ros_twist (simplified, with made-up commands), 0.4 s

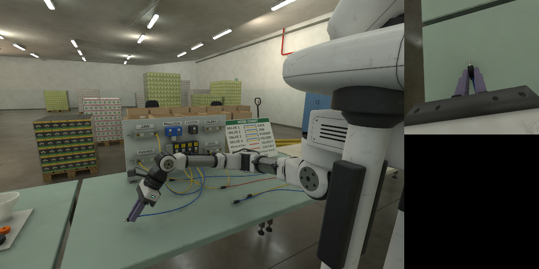R 617 442 47, -3 57 -82, 100 2 -2, 13. Base. Camera -26 490 475, 87 -44 -21, -44 -90 1

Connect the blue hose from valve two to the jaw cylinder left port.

twist: {linear: {x: 0.011, y: -0.017, z: 0.218}, angular: {x: 0.00, y: -0.01, z: -0.68}}
gripper: {position: 0.000}
cmd_vel: {linear: {x: 0.000, y: 0.000}, angular: {z: 0.000}}
